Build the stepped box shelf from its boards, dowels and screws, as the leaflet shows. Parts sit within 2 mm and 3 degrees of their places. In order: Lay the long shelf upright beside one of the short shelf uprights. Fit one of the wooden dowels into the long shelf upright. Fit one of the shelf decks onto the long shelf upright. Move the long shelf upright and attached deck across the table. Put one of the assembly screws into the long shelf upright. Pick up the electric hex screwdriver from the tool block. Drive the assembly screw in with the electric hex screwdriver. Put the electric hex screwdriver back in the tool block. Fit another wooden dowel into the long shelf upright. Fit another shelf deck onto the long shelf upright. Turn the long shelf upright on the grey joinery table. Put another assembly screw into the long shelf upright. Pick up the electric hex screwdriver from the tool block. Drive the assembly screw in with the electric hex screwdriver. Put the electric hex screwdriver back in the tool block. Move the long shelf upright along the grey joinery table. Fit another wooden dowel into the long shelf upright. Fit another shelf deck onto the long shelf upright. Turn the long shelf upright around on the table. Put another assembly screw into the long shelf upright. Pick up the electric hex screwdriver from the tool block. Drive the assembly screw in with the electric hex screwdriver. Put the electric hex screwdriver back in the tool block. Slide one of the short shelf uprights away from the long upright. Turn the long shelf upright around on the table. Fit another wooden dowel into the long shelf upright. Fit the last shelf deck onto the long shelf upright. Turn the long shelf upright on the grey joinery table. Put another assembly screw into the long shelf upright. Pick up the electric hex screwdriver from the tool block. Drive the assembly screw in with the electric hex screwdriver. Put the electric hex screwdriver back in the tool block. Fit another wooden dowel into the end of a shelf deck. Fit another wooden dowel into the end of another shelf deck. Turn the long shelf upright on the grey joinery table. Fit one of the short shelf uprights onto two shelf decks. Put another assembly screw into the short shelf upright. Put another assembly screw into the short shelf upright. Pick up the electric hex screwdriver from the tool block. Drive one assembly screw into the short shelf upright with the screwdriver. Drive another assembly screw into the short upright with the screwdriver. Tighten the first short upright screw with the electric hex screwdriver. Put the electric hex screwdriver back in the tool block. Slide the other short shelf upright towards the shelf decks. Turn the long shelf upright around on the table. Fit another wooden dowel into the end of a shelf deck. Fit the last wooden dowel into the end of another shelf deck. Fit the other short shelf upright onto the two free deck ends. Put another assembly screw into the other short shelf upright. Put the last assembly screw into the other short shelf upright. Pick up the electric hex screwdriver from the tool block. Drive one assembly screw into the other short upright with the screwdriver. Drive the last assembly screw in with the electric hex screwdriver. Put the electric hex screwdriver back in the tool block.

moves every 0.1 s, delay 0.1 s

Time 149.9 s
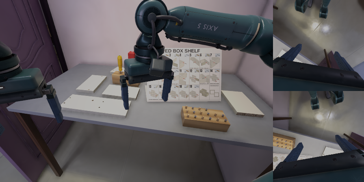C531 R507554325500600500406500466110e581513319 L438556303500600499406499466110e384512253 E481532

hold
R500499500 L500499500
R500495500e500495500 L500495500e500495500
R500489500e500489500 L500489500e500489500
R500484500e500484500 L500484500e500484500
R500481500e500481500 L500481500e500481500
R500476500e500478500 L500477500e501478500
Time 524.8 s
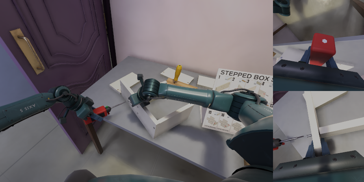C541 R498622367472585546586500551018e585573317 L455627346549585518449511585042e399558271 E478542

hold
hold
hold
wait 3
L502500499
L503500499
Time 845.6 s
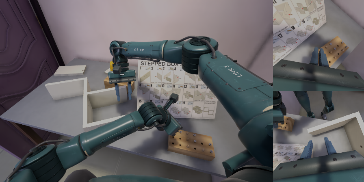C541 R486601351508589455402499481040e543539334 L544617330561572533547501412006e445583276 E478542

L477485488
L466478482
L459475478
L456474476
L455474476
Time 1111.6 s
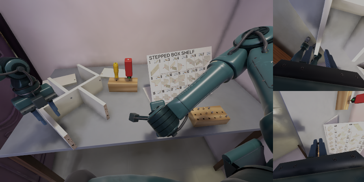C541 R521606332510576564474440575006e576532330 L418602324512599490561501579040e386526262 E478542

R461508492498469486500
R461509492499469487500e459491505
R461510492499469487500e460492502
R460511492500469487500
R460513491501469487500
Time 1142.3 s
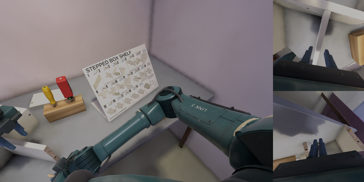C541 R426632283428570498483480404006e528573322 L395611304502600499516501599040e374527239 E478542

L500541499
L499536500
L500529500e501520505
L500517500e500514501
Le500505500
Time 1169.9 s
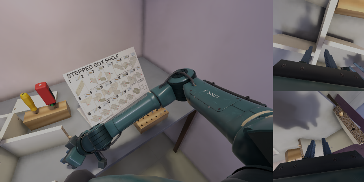C541 R432625298427569498485481403023e537561329 L374608297500600500593500538040e369532225 E478542

R500458477500500500500 L484466478503503501500
R500451473 L480465473503505501500
R500449470 L481474474503506501500
R500449468 L485486479502505501500
R500451467 L491494488
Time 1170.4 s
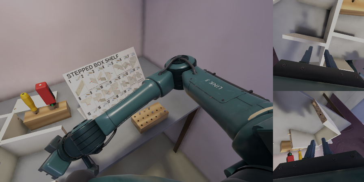C541 R433600284427569498485481403023e533551331 L365592285498600507595500531040e369532208 E478542

R500454467 L497498496500501500500
R500464471
R500475478 L500501500
R500487488
R500495496
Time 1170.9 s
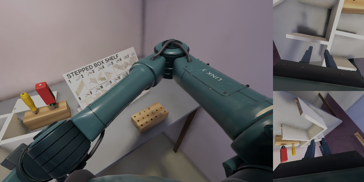C541 R433581270428569498485481403023e523539329 L363591283498600507596500529040e369532205 E478542

hold
hold
hold
B501504500
B504510500
B508517501
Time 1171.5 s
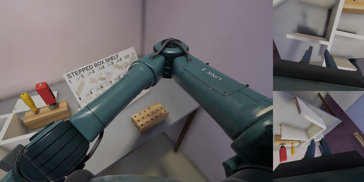C541 R433580269427569498485481403023e522538328 L363591283498600507596500529040e369532205 E478542

B511523501
B512528501
B514531500
B515533500
B515534501
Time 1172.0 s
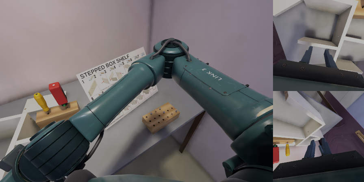C541 R433580269427569498485481403023e524539328 L363591283498600507596500529040e371532205 E478542

B515533501
B514530500
B512526500
B509521501
B506515501
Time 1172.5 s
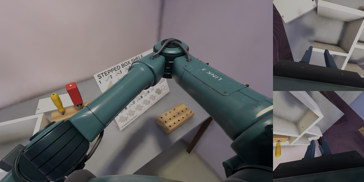C541 R433580269427569498485481403023e524538328 L363592283498600507596500529040e370532205 E478542

B503508500
hold
hold
hold
hold
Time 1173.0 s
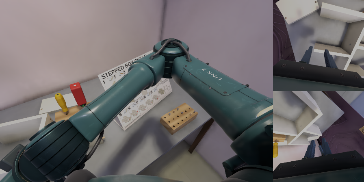C541 R433580269427569498485481403023e522538328 L363591283498600507596500529040e369532205 E478542

hold
L487502508504494503540
L473504517507488506540
L461509524510484508540
L454513529513482509540
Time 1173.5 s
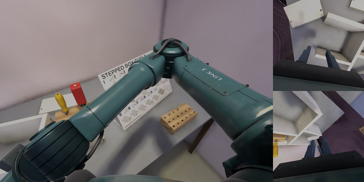C541 R433580269427569498485481403023e522538328 L356593288491599513592503540055e369532206 E478542

L451517531515481510540
L450519529515480510540
L450520526515480511532
L452520523515481511500e501505521
L460516517512484509500
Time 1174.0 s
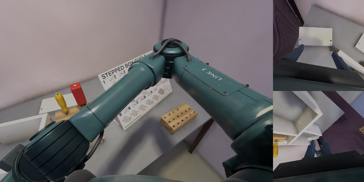C541 R433580269427569498485481403023e522538328 L329603303466589530570504571100e368535215 E478542

L471511511509488507500
L484506505506493504500
hold
hold
hold
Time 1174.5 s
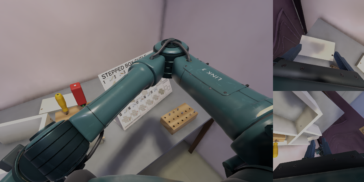C541 R433580269427569498485481403023e522538328 L318607306454582534559500581109e369537222 E478542

hold
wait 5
L496512503
L492525506
L489535508
L489539509
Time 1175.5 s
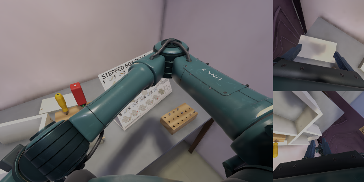C541 R433580269427569498485481403023e522538328 L316614308454582534559500581109e369539225 E478542

L489538508
L490534507
L494527504
L497520502
L498516501
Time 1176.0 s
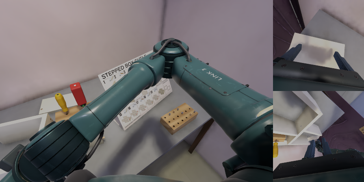C541 R433580269427569498485481403023e522538328 L312631311454582534559500581109e373551237 E478542

L499514501
L500514500
L500513499
hold
L501510499
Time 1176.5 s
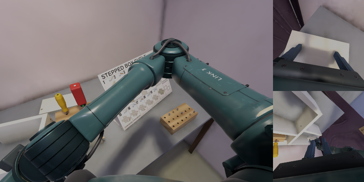C541 R433580269427569498485481403023e521539329 L310637312453581534559500581109e375556241 E478542

hold
hold
L504509493499494497500
L508509487499487496500
L510509482499482495500
L511509480500481494500e497490495
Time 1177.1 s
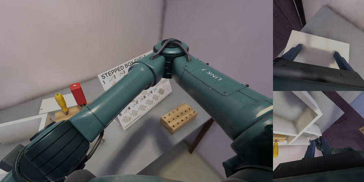C541 R433580269427569498485481403023e522539328 L312637310451582529552500586109e375554240 E478542

L512509480500481494500e497492495
L513509479500481493500
L513509479501480493500
L513509480501480494500
L513509480501481494500
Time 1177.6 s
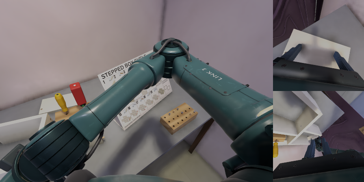C541 R433580269427569498485481403023e522538328 L316636301449585513524500597109e373549238 E478542

L512509480502481494500
L512509479502480494500
L513509480501480494500
L513508480501480494500
L512508481502481495500
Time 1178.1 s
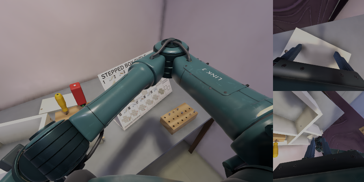C541 R433580269427569498485481403023e522538328 L322637292454588496490499599109e372548236 E478542

L511507482502483496500
L510507485502485496500
L506507491502491498500
L502507495501496499500
hold
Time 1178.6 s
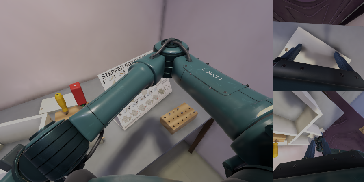C541 R433580269427569498485481403023e522538328 L328637284463591484461500592109e371547234 E478542

hold
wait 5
L500507495501493499500
L498507492501486499500
L497507491501483500500
L498507490501483500500
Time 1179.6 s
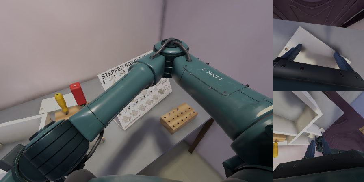C541 R433580269427569498485481403023e522538328 L328637283464592481455500589109e372548235 E478542

L499507488501483500500
L500507486501485500500
L506507480501490499500e496495487
L512507474502496499500
L515507470502499499500
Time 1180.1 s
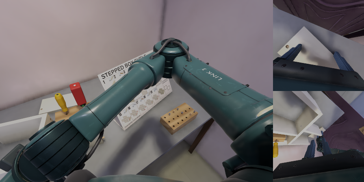C541 R433580269427569498485481403023e522538328 L328637277472592473431500572109e372548234 E478542

L515507470502499498500
L514507472502499498500
L512507476502500499500
L507507484
hold
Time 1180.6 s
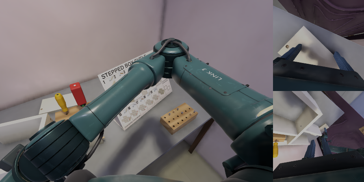C541 R433580269427569498485481403023e522538328 L336637264475594476430500572109e368544218 E478542

hold
L507507485501500500500
L513507473502500499500
L517507466503500498500
L518507465503499498500
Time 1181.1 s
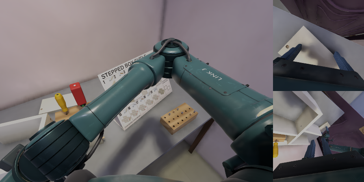C541 R433580269427569498485481403023e522538328 L339637258477594477430500572109e368543211 E478542

L519507464503499498500
L519507464502500499500
L519507464502500499500
L519508465503501498500
L520508466503503498500
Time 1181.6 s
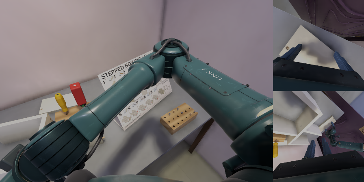C541 R433580269427569498485481403023e522538328 L349637241481596481430500571109e371541192 E478542

L522508469503506498500
L522508477502511497500
L520508484502516497500
L520508487502519497500e509498483
L520508487501519497500e508498483
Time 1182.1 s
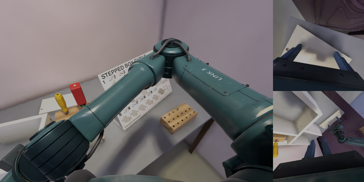C541 R433580269427569498485481403023e522538328 L359637230484598487439501579109e377538177 E478542

L520508487501519496500e507497485
L520508488501519496500e507496487
L520508488501518496500e507497489
L519508488501518496500e508497489
L518508489501517496500
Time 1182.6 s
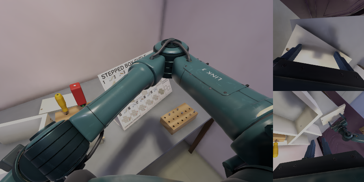C541 R433580269427569498485481403023e522538328 L369638225486599495470500595109e382537169 E478542

L516507490501514497500
L510497493500508498500
L505485496500503499500
L501472500
L502463500
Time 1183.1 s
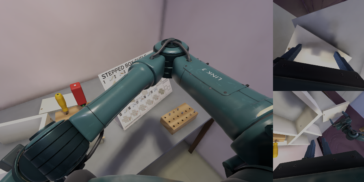C541 R434580269427569498485481403023e522538328 L377635222491600499492501600109e387534163 E478542

L503453500e522494478
L503447500
L503452500
L503465500
L502481500
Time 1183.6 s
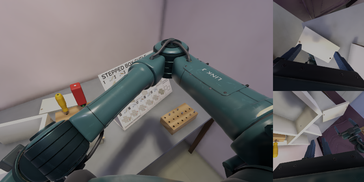C541 R433580269427569498485481403023e522539328 L378611222490600499492500600109e397531153 E478542

hold
hold
hold
hold
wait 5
L503486497500499500500
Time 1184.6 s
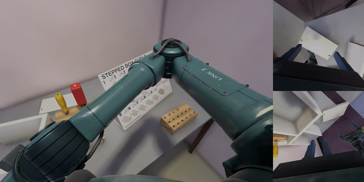C541 R433580269427569498485481403023e522539328 L378606222491600499492500600109e399530152 E478542

L506470494e515501489
L510456491
L512448489
L513445487e521500488
L514445487e517502490
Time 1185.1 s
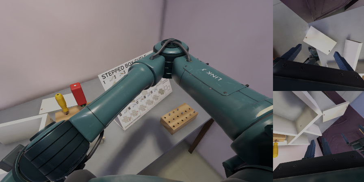C541 R433580269427569498485481403023e522539328 L381592219490600499492500600109e407529147 E478542

L514446486e513501493
L515449486e509500495
L513458488500501499500
L510470491
L505485494
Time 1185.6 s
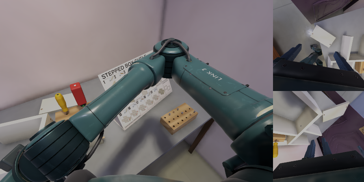C541 R433580269427569498485481403023e522538328 L389561211490600499492500600109e414530143 E478542

L501495498
L500499500500500500500
hold
B499500500
B493504502
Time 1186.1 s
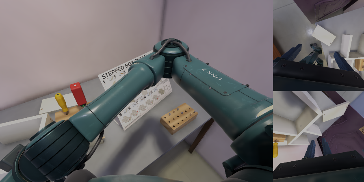C541 R433580269427569498485481403023e522538328 L391557210491600499493500600109e414529143 E478542

B483511504
B472520507
B462526509
B457529510
B455530511
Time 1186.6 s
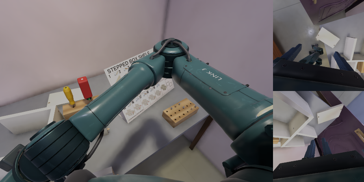C541 R433580269427569498485480403023e522538328 L391557210491600499493500600109e414529142 E478542

B458529510
B464524509
B474518507
B485510504
hold
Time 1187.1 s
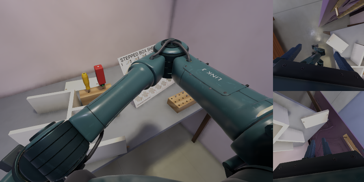C541 R433580269427569498485481403023e522539329 L391557210491600500493500600109e415529143 E478542

B500501500
B500503500
B497507500
B496510500
B494512500
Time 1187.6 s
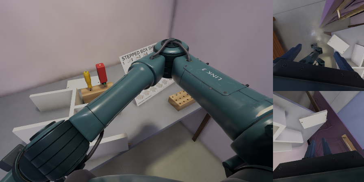C541 R433580269427569498485481403023e522538328 L391557210491600499493500600109e414529143 E478542

B494514500
B493516500
B492518500
B491520500
B490522500
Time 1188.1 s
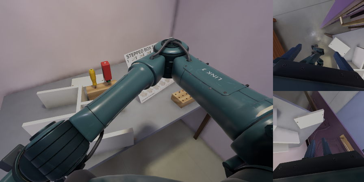C541 R433580269427569498485481403023e521538327 L391557210491600499493500600109e414529142 E478542

B489524500
B488526500
B488528501
B487530501
B487531500
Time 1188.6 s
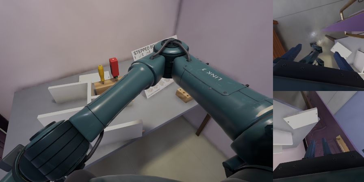C541 R433580269427569498485481403023e521538327 L391557210491600499493500600109e413529141 E478542

B486533500
B485534500
B485535500
B484536500
B484537501
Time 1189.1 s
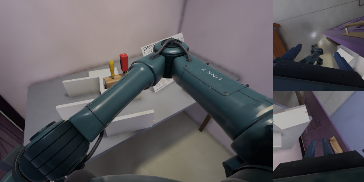C541 R433580269427569498485481403023e521538327 L391557210491600499493500600109e413529141 E478542

B483538501
B483539500
B483540500
B483540500
B482540500
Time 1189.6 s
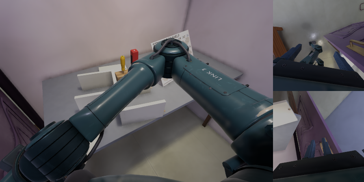C541 R433580269427569498485481403023e522538328 L391557210491600499493500600109e414529143 E478542

B482540500
B482541501
B483541501
B483540500
B483539500
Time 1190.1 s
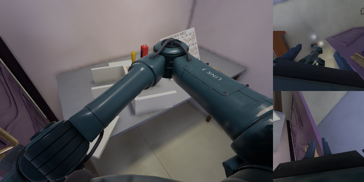C541 R433580269427569498485481403023e522538328 L391557210491600499493500600109e414529143 E478542

B483539500
B483538501
B483538501
B484537500
B485536500
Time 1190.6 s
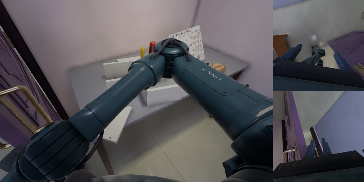C541 R433580269427569498485481403023e522538328 L391557210491600499493500600109e415529143 E478542

B485534500
B485533500
B486532500
B487530501
B488528501
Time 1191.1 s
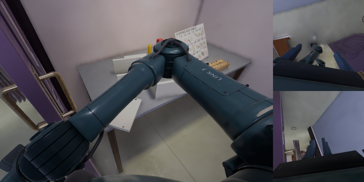C541 R433580269427569498485481403023e522538328 L391557210491600499493500600109e414529143 E478542

B488527500
B489525500
B490523500
B491521500
B492519500
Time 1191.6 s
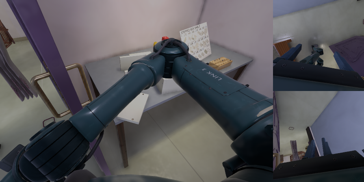C541 R433580269427569498485481403023e522538328 L391557210491600499493500600109e415529143 E478542

B493517500
B493514500
B494512500
B496510500
B497508500
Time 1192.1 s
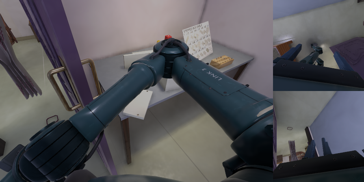C541 R433580269427569498485481403023e522538328 L391557210491600499493500600109e414529142 E478542

B498505500
B499503500
hold
hold
hold
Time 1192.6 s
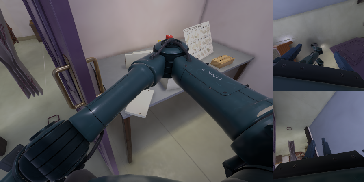C541 R433580269427569498485481403023e522538328 L391557210491600499493500600109e414529143 E478542

hold
R505500503493504500521
R510499507484509500500
R515499511477512500500
R518498513473514500500
